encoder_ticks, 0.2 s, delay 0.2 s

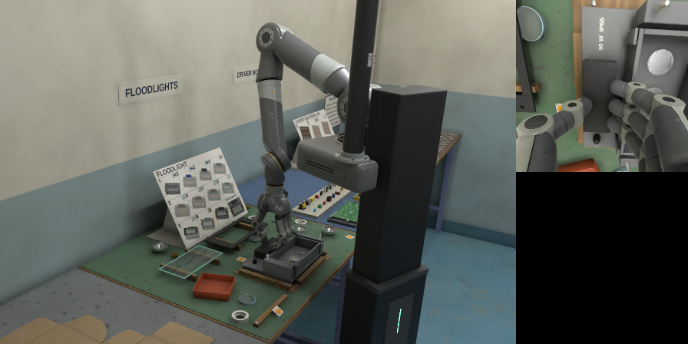R joints -8 61 14 139 41 -26 146, 305 114 78, 0 0 -100, -92 -40 0, 23, tips 0 -27 176, 30 20 178, 0 20 178, -30 20 178. Torso joints 988. Base. Camera -931 1114 830, 76 -57 -31, -59 -81 4
1962,2737,2211,3629,2510,1752,3708,23,0,-27,176,30,20,178,0,20,178,-30,20,178,988,0,0,2048

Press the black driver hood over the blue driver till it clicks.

1961,2730,2210,3631,2512,1759,3703,8,0,-11,171,30,14,176,0,13,176,-30,12,176,989,0,0,2048
